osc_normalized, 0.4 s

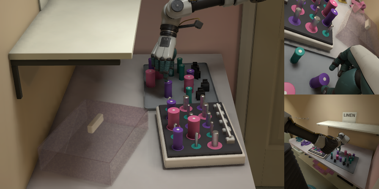R 391 -536 88, 0 1 -100, 78 62 0, 22, tips 15 21 124, 15 72 125, 6 43 74, -10 41 66, -21 39 60. Base. Camera 1256 706 826, -46 -75 -47, -85 53 -3

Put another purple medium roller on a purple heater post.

[-0.002, 0.002, -0.053, -0.006, -0.001, 0.000, 0.58, 0.000, 0.018, 0.000, 0.000, -0.015, 0.000, 0.000, 0.000, 0.000, 0.000, 0.000, 0.000, 0.000, 0.000, 0.000, 0.000, 0.000, 0.000]
